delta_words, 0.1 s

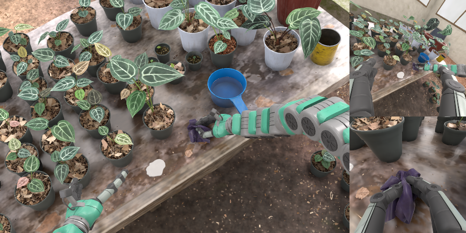R -1 1331 803, -71 61 35, 45 0 89, 0, tips 0 -9 147, 12 4 148, -12 12 147. L -268 985 444, 16 39 91, 92 -39 1, 126, tips 0 75 145, 12 -74 147, -12 -74 147. Camera 1355, -6 84 54, 100 7 0

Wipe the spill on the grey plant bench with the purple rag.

R down 2 near 1 tipaway 0t500502499i500497499m500493499 L right 0
